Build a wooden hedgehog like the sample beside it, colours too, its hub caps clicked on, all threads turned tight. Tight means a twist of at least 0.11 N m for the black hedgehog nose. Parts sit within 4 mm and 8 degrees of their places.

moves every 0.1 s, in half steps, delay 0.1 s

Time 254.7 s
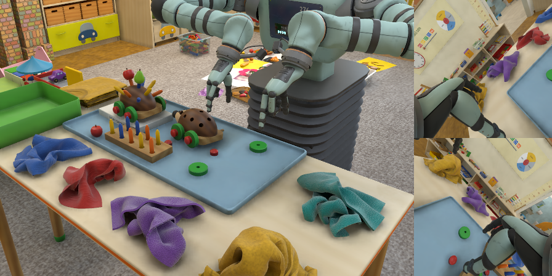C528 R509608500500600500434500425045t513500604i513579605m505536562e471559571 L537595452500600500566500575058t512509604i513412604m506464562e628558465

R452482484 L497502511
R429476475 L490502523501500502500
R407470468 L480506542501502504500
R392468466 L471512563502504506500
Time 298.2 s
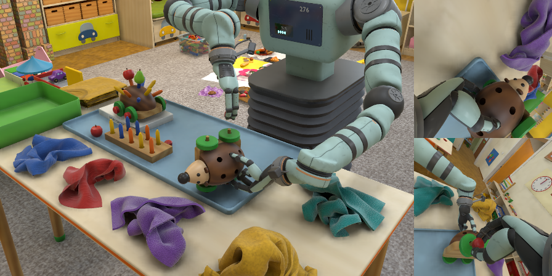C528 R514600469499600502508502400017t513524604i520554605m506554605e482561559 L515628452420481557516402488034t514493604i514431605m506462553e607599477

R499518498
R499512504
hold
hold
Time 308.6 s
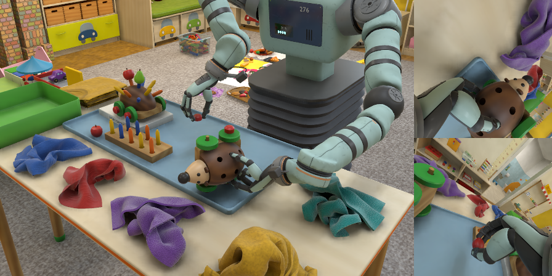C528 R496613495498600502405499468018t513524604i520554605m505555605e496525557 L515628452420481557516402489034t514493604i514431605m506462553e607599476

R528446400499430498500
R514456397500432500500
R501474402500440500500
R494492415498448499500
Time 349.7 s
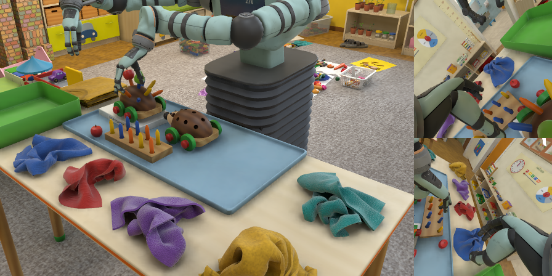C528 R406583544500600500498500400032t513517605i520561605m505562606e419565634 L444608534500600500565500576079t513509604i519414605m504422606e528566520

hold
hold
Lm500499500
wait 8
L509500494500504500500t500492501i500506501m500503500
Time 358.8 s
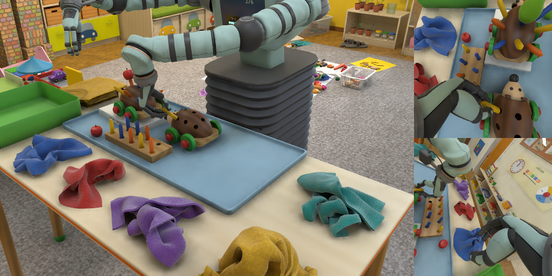C528 R406583544500600500498500400032t513517605i520561605m505562606e419565634 L471622520570567524568427507005t513471604i520452605m505454605e529568520

L514510505
L516514504
L520518505
L516514504
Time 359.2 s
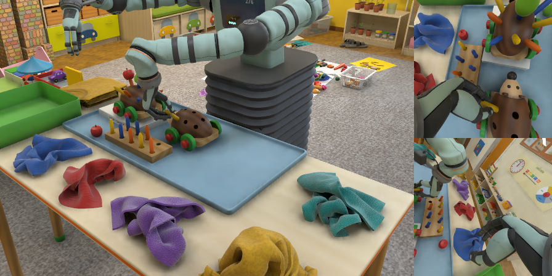C528 R406583544500600500498500400032t513517605i520561605m505562606e419565634 L474624521570567524568427507006t513471604i520452605m505454605e531569518

L509506502
L505502503
hold
hold
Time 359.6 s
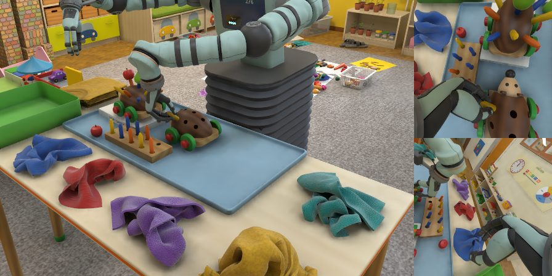C528 R406583544500600500498500400032t513517605i520561605m505562606e419565634 L475626521570567524568427508006t513471604i520452605m505454605e533570516

hold
Lt501498500i499501500
Lt499500500i500501500m500501500
Lt500501500i500499500m500499500
Lt500502500i500498500m500498500
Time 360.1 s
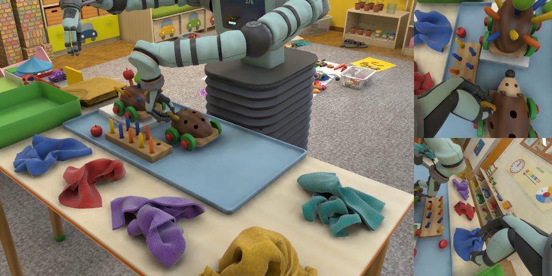C528 R406583544500600500498500400032t513517605i520561605m505562606e419565634 L475626521570567524568427507006t513471604i520451606m505454605e533570516

Lt500502500i500497500m500497500
Lt500503500i500497500m500496500
Lt500508500i500492500m500489500
Lt500506500
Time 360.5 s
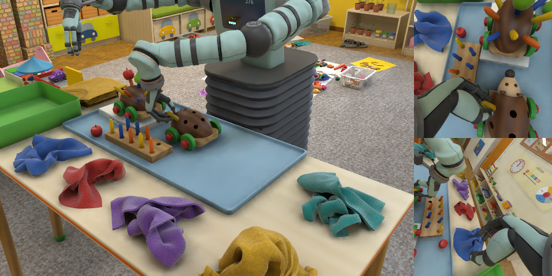C528 R406583544500600500498500400032t513517605i520561605m505562606e419565634 L475626521570567524568427507011t513474604i520449605m505451605e533570516

hold
hold
hold
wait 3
L499498498
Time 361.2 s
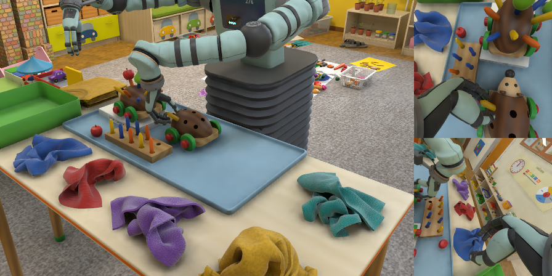C528 R406583544500600500498500400032t513517605i520561605m505562606e419565634 L475626521570567524568427507026t513480604i520442606m505441606e533570516

L495492497
L487486499499502504500
L473480501499506511500
L458474505496510524500
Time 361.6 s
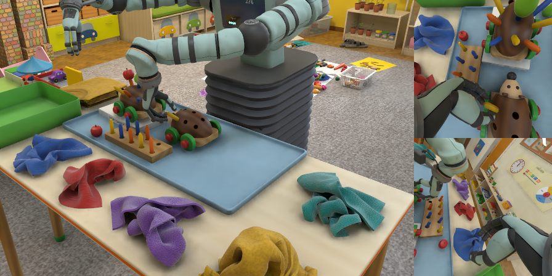C528 R406583544500600500498500400032t513517605i520561605m505562606e419565634 L472623521569569523570429507026t513480604i520442606m505441606e532569517

L444472515494516539500
L436472525491522552500
L430474531490528565500
L430482533491530568500
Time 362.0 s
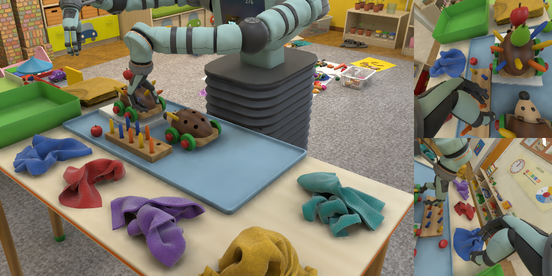C528 R406583544500600500498500400032t513517605i520561605m505562606e419565634 L458618524546588511589454499026t513480604i520442606m505441606e531568517

L438494531492528564500e519534493
L451506525493522551500e514536498
L465518517495514536500
L480526511497508521500
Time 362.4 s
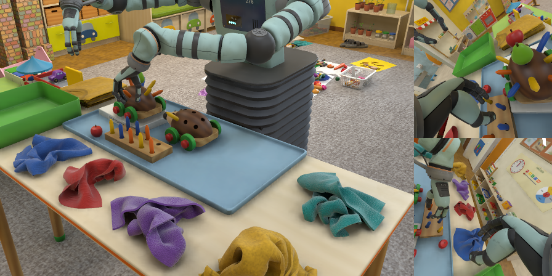C528 R406583544500600500498500400032t513517605i520561605m505562606e419565634 L443617530507600501598493482026t513480604i520442606m505441606e536575516

L493524506499504511500
L502518501
hold
L504502501
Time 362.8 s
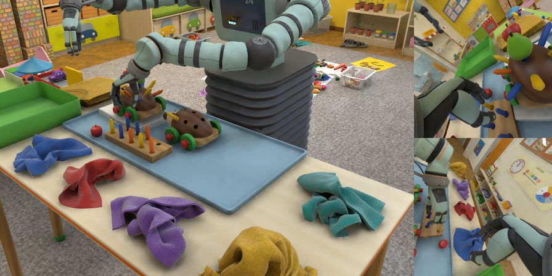C528 R406583544500600500498500400032t513517605i520561605m505562606e419565634 L441621531500600500598500480026t513480604i520442606m505441606e537580517

hold
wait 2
L502510501
L502520501
L502534499
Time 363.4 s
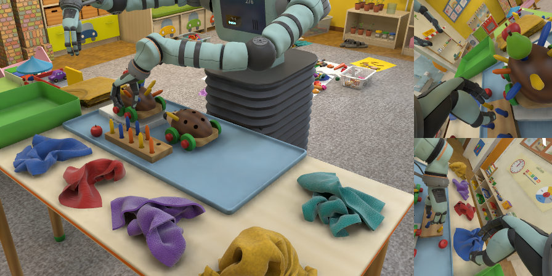C528 R406583544500600500498500400032t513517605i520561605m505562606e419565634 L441622531500600500598500480026t513480604i520442606m505441606e537580517

L502544499
L502546501502500499500
L502540501
L504530499
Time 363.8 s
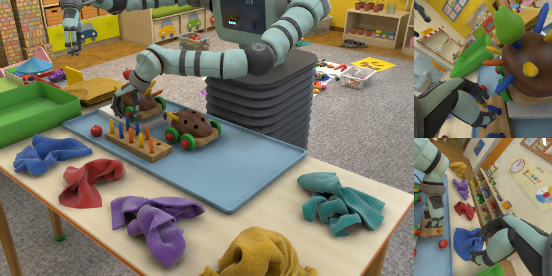C528 R406583544500600500498500400032t513517605i520561605m505562606e419565634 L441631531500600500598500480026t513480604i520442606m505441606e536585519

L504518501
L502508501
hold
hold
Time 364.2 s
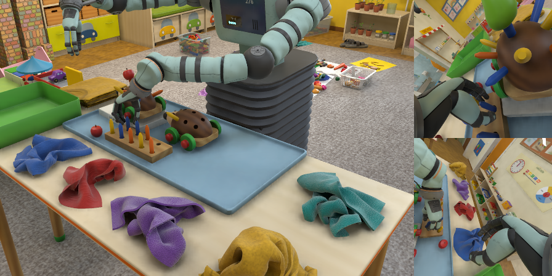C528 R406583544500600500498500400032t513517605i520561605m505562606e419565634 L441635531500600501598500480026t513480604i520442606m505441606e536587520

Lt500497500i500504500m500503500
Lt500495500i500506500m500506500
Lt500495500i500506500
Lt500495500i500506500m500506500
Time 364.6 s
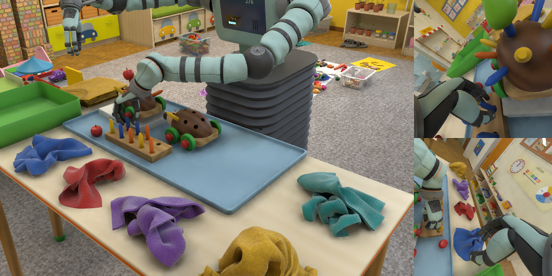C528 R406583544500600500498500400032t513517605i520561605m505562606e419565634 L441635531500600501598500480019t513477604i520446606m505445606e536587520

Lt500496500i500506500m500506500
Lt500496500m500506500
Lt500496500
Lt500499499i499502499m500502499
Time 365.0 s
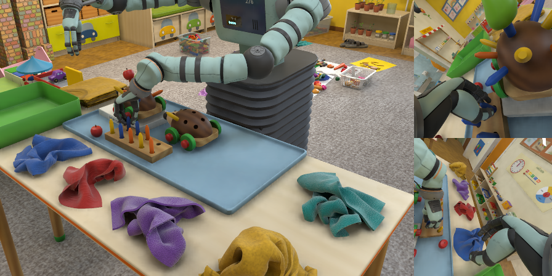C528 R406583544500600500498500400032t513517605i520561605m505562606e419565634 L441635531500600501598500480008t513472605i520452606m505451606e536587520

Lt500497499i499503499
Lm500502498
Lt500496499m500503499
L502492501
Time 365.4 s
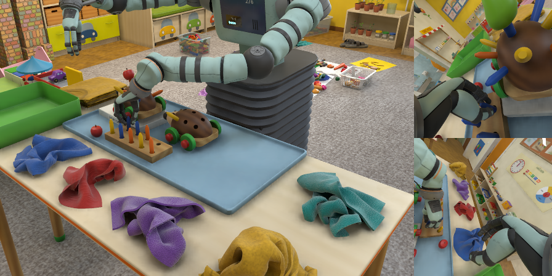C528 R406583544500600500498500400032t513517605i520561605m505562606e419565634 L441635531500600501598500480006t513472604i520454605m506452605e536587520

L502484501
L504472501t500496499
L507460502498502499500
L516450506493510496500
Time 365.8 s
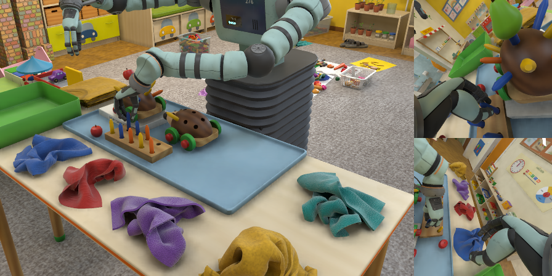C528 R406583544500600500498500400032t513517605i520561605m505562606e419565634 L441630531500600500598500479006t513472604i520454605m506452605e537585519

L530444511488520493500
L547446523480536489500
L564450531475550482500t500495499
L579458535467558478500t500494499i500502500
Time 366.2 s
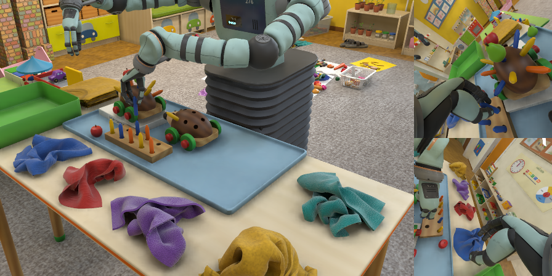C528 R406583544500600500498500400032t513517605i520561605m505562606e419565634 L449619534506599487591490461006t513472604i520454605m506452605e538578515

L589466539465564476500
L594478542464568474500i500503499
L596488543462570475500
L596500543462568475500
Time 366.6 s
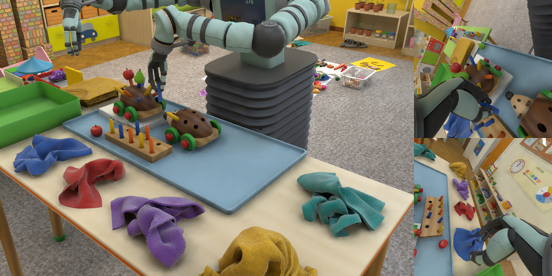C528 R406583544500600500498500400032t513517605i520561605m505562606e419565634 L468612541508590457560462430005t513471605i520454605m506452606e541569510

L596510541464566474500
L587522533467560476500
L576532522470552479500
L557536506479538483500
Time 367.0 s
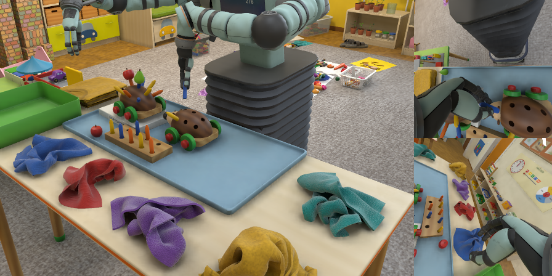C528 R406583544500600500498500400032t513517605i520561605m505562606e419565634 L486614548495575434516435426005t513471605i520455605m506452606e542562509

L538534494487526489500
L518528489492514494500t500496499i499501500
L508518490t500497499
L502510493
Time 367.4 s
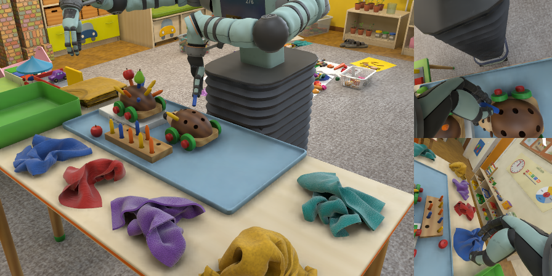C528 R406583544500600500498500400032t513517605i520561605m505562606e419565634 L492620547488569428499428431005t513471605i520454605m506452606e542564509

hold
hold
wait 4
L501502502
hold
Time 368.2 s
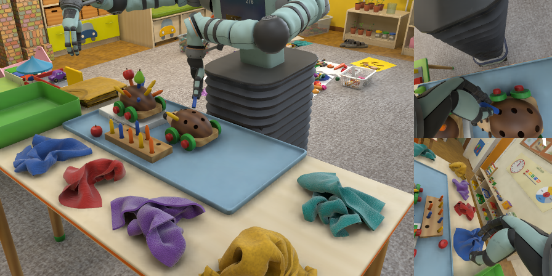C528 R406583544500600500498500400032t513517605i520561605m505562606e419565634 L492620546489569428499428431006t513471605i520454606m506452606e543565509

hold
hold
L502506499498498499500
L499510498493494498500
L499512496
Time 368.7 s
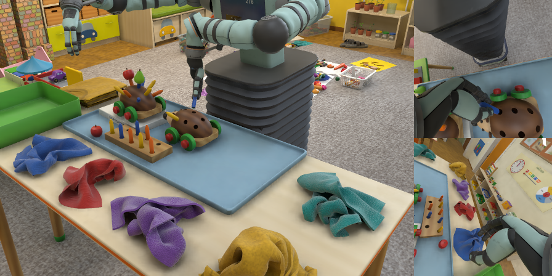C528 R406583544500600500498500400032t513517605i520561605m505562606e419565634 L492621546489568428499427431006t513471605i520454606m506452606e542565509

L500510494
L502510491
L501512489
L501516487
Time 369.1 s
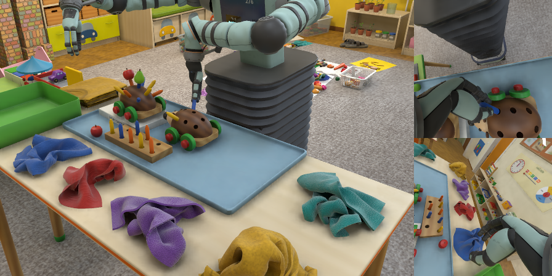C528 R406583544500600500498500400032t513517605i520561605m505562606e419565634 L492623545491567426500426433006t513471605i520454606m506452606e542566510

L500518485
L501512487
L500506494
hold
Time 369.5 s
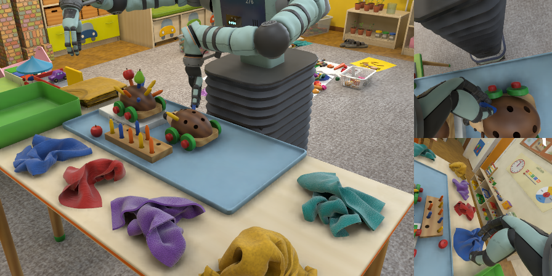C528 R406583544500600500498500400032t513517605i520561605m505562606e419565634 L491626542491567426500426433006t513471605i520454606m506452606e543568509

hold
hold
Lt500498500i500501500m500501500
Lt500501500i500501500m500501500
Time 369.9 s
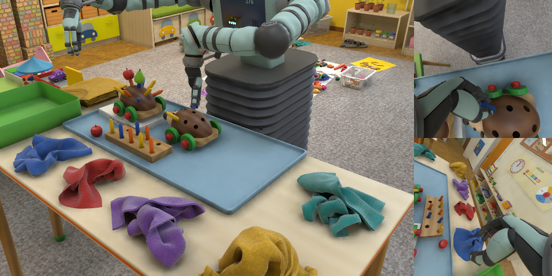C528 R406583544500600500498500400032t513517605i520561605m505562606e419565634 L491626542491567426500426433006t513471605i520454606m506452606e544569509

Li500499500m500499500
Lt500502500i500498500m500498500
Lt500502500i500497500m500497500
Lt500503500i500496500m500497500
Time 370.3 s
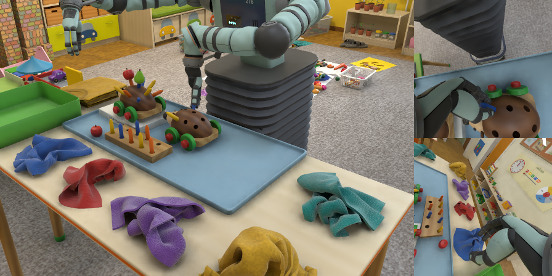C528 R406583544500600500498500400032t513517605i520561605m505562606e419565634 L491626542491567426500426433009t513473605i520453606m506450606e544569509

Lt500508500i500489500m500492500
Lt500506500m500492500
hold
hold
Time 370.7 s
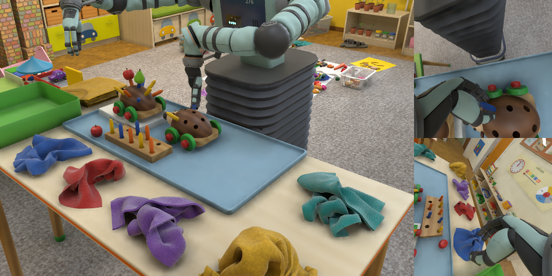C528 R406583544500600500498500400032t513517605i520561605m505562606e419565634 L491626542491567426500426433024t513480605i520443606m506443606e544569509

Lm500499500
Lm500500499
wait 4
L503500503
L504494507
L499486513502498499500
L492476517505494503500
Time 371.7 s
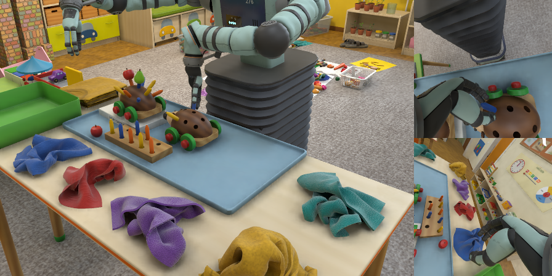C528 R406583544500600500498500400032t513517605i520561605m505562606e419565634 L491625542491567426500426433026t513480605i520442606m506441605e543568509

L473466515512484505500
L450458505519474509500
L428454486529462515500
L412456465536450520500
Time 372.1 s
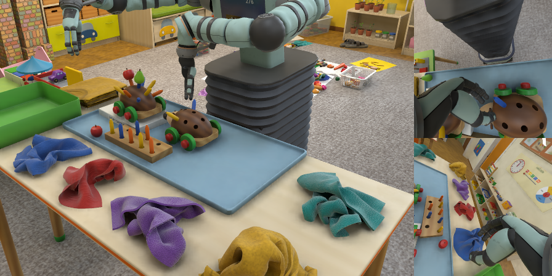C528 R406583544500600500498500400032t513517605i520561605m505562606e419565634 L485618545497573431511432427026t513480605i520442606m506441605e540564510

L408464441541444522500
L415474419543442524500
L429486403543440524500
L446500390541440524500
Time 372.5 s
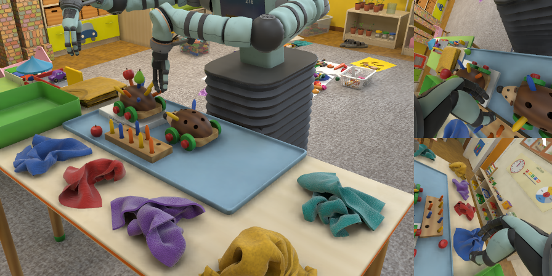C528 R406583544500600500498500400032t513517605i520561605m505562606e419565634 L466610534509590458550460423026t513480605i520442606m506441605e540565510

L464514387539444523500
L480530393535450522500
L492540413527460518500
L498544438518472512500
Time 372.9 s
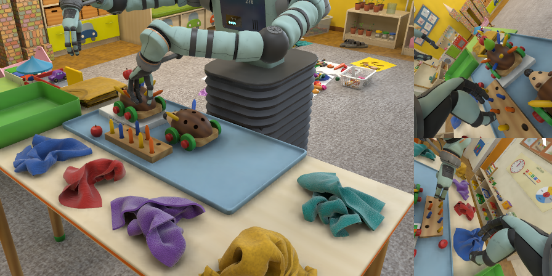C528 R406583544500600500498500400032t513517605i520561605m505562606e419565634 L456613512505599491582491444026t513480605i520442606m506441605e544573509

L501538465508484506500
L503530487503494503500
L502520499
hold
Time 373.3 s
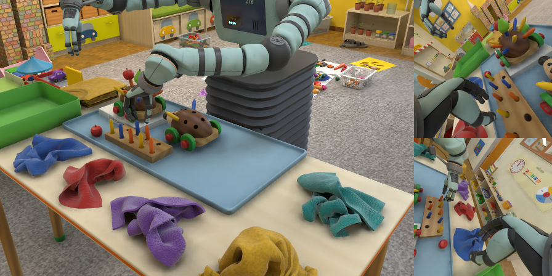C528 R406583544500600500498500400032t513517605i520561605m505562606e419565634 L455620504500600501590500455026t513480605i520442606m506441605e545578510

hold
L504502501
hold
hold
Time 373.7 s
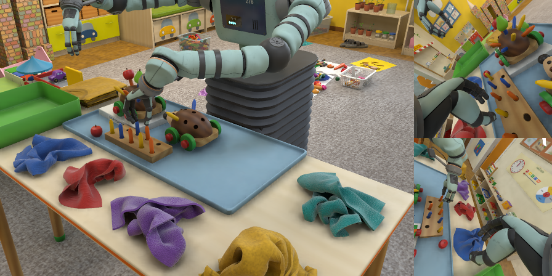C528 R406583544500600500498500400032t513517605i520561605m505562606e419565634 L455622504500600501590500455026t513480605i520442606m506441605e545579511

hold
L502510501
L502520501
L502534501
L502544499
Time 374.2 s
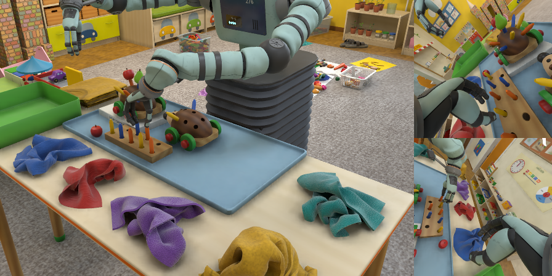C528 R406583544500600500498500400032t513517605i520561605m505562606e419565634 L455624504500600500589500455026t513480605i520442606m506441605e545580511

L502546501
L502540501
L502530501
L502518501
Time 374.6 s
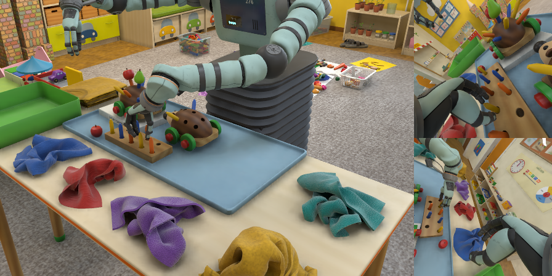C528 R406583544500600500498500400032t513517605i520561605m505562606e419565634 L455633503500600501589500455026t513480605i520442606m506441605e544585513

L502508501
hold
hold
hold
hold
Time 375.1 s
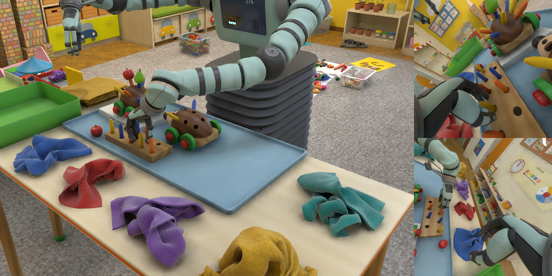C528 R406583544500600500498500400032t513517605i520561605m505562606e419565634 L455635504500600501589500455026t513480605i520442606m506441605e543586514

hold
L504498501
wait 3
Lt500494500i500506500m500505500
hold
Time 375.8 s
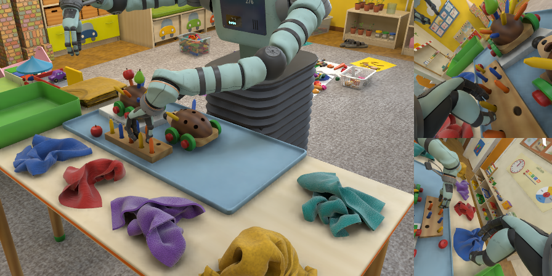C528 R406583544500600500498500400032t513517605i520561605m505562606e419565634 L455635503500600501589500455026t513480605i520442606m506441605e544585514

Lt500494499i500507499m500505500
Lt500494499i500507499m500505500
Lt500495500m500505500
Lm500505500
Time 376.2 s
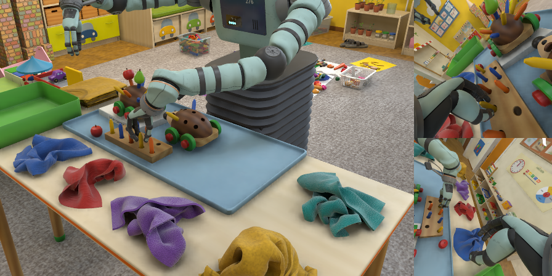C528 R406583544500600500498500400032t513517605i520561605m505562606e419565634 L455635503500600501589500455011t513473604i520451605m506448605e544585514

Lt500497500m500504500
Lt500498499m500501499
Lt500496498i499501500m499501499
hold
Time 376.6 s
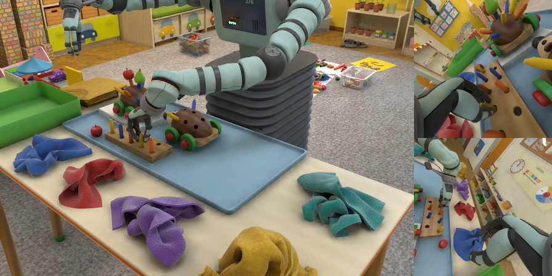C528 R406583544500600500498500400032t513517605i520561605m505562606e419565634 L455635503500600500589500455007t513471604i520452605m506450605e544585514

L502498501t500495499i499503500m500504499
L502490501t500497499i500503499m500503499
L502478501
L505468503t500497499
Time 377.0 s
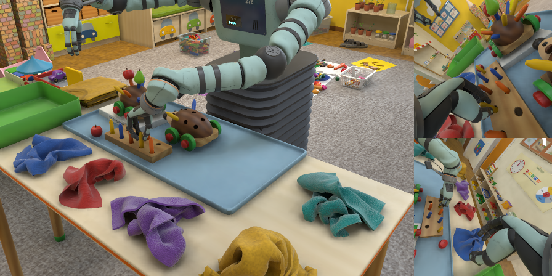C528 R406583544500600500498500400032t513517605i520561605m505562606e419565634 L455633503500600500589500455006t513471604i520453605m505451605e544585514

L510458508496504501500
L518450514492512500500i500501500
L533448522486526502500
L550450532481540505500t500496499
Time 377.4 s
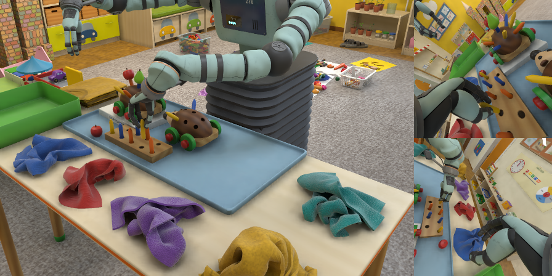C528 R406583544500600500498500400032t513517605i520561605m505562606e419565634 L457623505499600496586498450006t513471604i520453605m505451605e547582510

L565456543474552505500t500495499i499502499
L578462552469562506500m500503499
L585468556465568507500
L587476558464568505500
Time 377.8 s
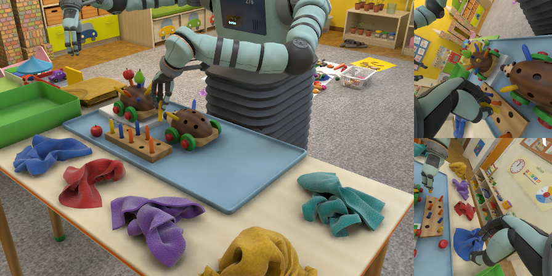C528 R406583544500600500498500400032t513517605i520561605m505562606e419565634 L471614514488596476560488421006t513470604i520453605m505451605e559579504

L587486556466568505500
L587494558466570505500
L589504557464570505500
L589512555464568505500
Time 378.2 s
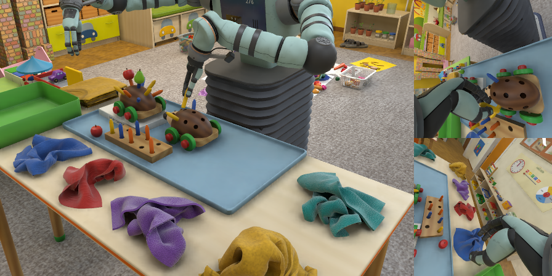C528 R406583544500600500498500400032t513517605i520561605m505562606e419565634 L489610526466586462515465407006t513470604i520453605m505451605e572577501

L579520550468564504500
L566528541472556503500
L547534529478544504500
L525534516486530502500
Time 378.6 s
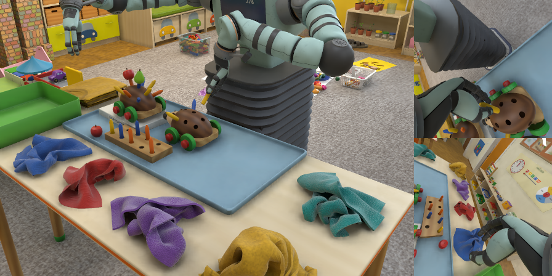C528 R406583544500600500498500400032t513517605i520561605m505562606e419565634 L505614535446575462478444420006t513470604i520453605m505451605e583578500

L508528506492518500500t499497499
L496520499i500501500m500502499
L493514498
hold
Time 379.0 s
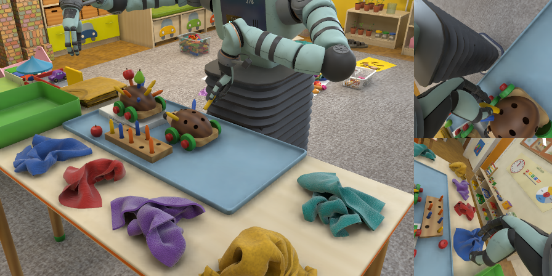C528 R406583544500600500498500400032t513517605i520561605m505562606e419565634 L505619536441573465470440426006t512471604i520453605m505451605e585582502

hold
hold
L502502499
hold
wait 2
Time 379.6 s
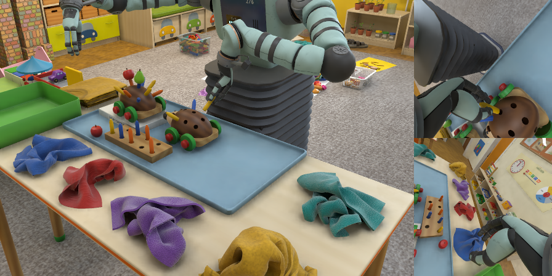C528 R406583544500600500498500400032t513517605i520561605m505562606e419565634 L505620536441573465470440426006t512470604i520453605m505451605e585583502

hold
hold
L501502502
hold
L501502502
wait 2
L500504500499500502500
L499508498
L497510497
L495512497
